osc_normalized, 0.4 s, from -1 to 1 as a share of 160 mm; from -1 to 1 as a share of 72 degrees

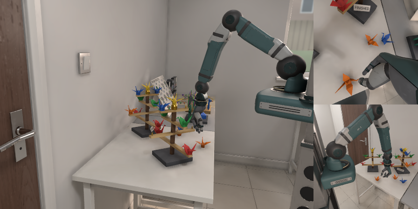R 436 83 74, -53 28 -80, 70 -38 -60, 3, tips 16 34 123, 16 60 124, 6 44 71. Base. Camera -158 1197 506, 61 -76 -23, -77 -64 3

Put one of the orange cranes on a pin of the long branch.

[0.088, 0.011, 0.024, 0.000, 0.000, 0.402, 0.89, 0.001, -0.006, 0.005, 0.001, 0.012, 0.003, 0.001, 0.001, 0.024, 0.000, 0.000, 0.000]
